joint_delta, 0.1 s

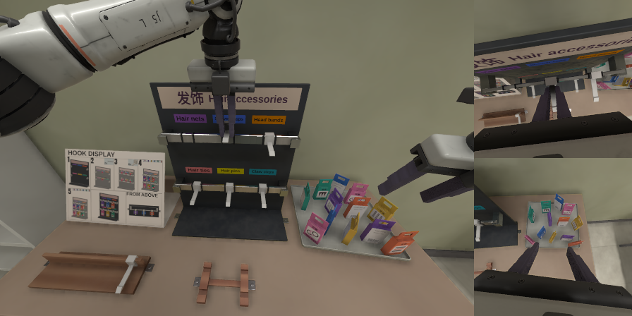R joints 111 78 -84 122 -93 97 -125, 434 -372 321, 40 -10 -91, -23 -97 0, 73. L joints 116 10 -85 65 -83 101 55, 554 45 412, 26 0 -97, -1 -100 0, 13. Torso joints 355. Base. Head 2 33. Camera 159 3 584, 84 3 -55, 4 -100 0

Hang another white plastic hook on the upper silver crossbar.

L498502500503499498502494
